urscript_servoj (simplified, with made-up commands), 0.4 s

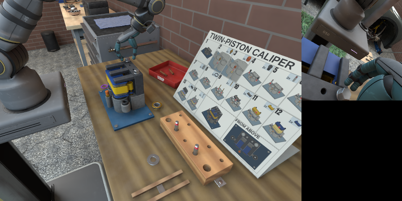R joints 20 38 23 76 3 102 -153, 438 -7 182, -1 1 -100, -90 43 1, 33, tips 10 14 104, 20 60 106, 5 61 105. Torso joints 591. Base. Camera 252 -620 457, 33 72 -62, 90 -44 -3
servoj([0.3552, 0.6641, 0.3988, 1.3206, 0.0496, 1.7874, -2.6633])
rq_move(150)
set_thumb([0.010, 0.014, 0.104])
set_index([0.020, 0.060, 0.106])
set_middle([0.005, 0.061, 0.105])
set_torso([0.591])
set_base([0.000, 0.000, 0.0000])

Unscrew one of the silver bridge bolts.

servoj([0.4573, 0.5476, 0.3436, 1.4884, 0.3117, 1.5684, -2.3333])
rq_move(162)
set_thumb([0.013, 0.018, 0.104])
set_base([0.000, 0.000, 0.0001])
